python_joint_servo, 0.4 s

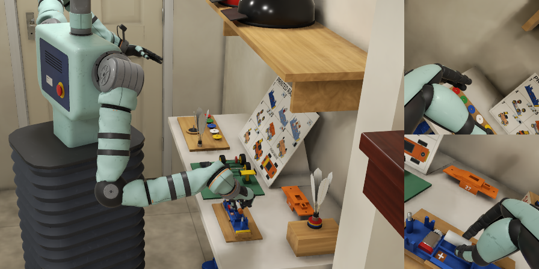R joints -20 19 28 113 68 -73 26, 304 -435 855, 16 36 -92, 91 -40 0, 4, tips 13 25 105, 14 48 106, 6 37 56. L joints -44 125 10 123 96 29 86, 428 297 1106, 35 -90 -25, -84 -42 34, 81, tips 13 10 103, 18 -89 104, 3 -89 105. Torso joints 333. Base. Camera -619 -1516 1747, 53 74 -42, 82 -57 3
right.servo_j([-0.357, 0.330, 0.497, 1.972, 1.193, -1.273, 0.454])
right.gripper.move(0.004)
right.move_thumb(0.013, 0.025, 0.105)
right.move_index(0.014, 0.048, 0.106)
right.move_middle(0.006, 0.037, 0.056)
left.servo_j([-0.766, 2.184, 0.179, 2.141, 1.682, 0.509, 1.494])
left.gripper.move(0.081)
left.move_thumb(0.013, 0.010, 0.103)
left.move_index(0.018, -0.089, 0.104)
left.move_middle(0.003, -0.089, 0.105)
torso.move(0.333)
base.move(0.000, 0.000, 0.000)

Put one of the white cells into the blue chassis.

right.servo_j([-0.346, 0.299, 0.489, 1.940, 1.143, -1.234, 0.440])
right.gripper.move(0.000)
right.move_thumb(0.014, 0.031, 0.103)
right.move_index(0.014, 0.043, 0.104)
